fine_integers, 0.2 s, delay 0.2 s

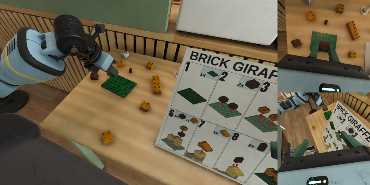R 381 -114 275, 20 79 -57, 97 -25 -1, 110. L 530 296 95, 49 -9 -87, -19 -98 0, 30. Base. Camera 211 32 436, 59 27 -76, 42 -91 0
38139,-11413,27502,-18741,-14537,-9699,11000,53044,29591,9479,29785,-2780,7893,3045,0,0,0

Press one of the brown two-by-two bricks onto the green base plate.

38211,-11386,27483,-18746,-14530,-9703,11000,53113,29618,9413,29804,-2775,7862,3,-177,-582,372
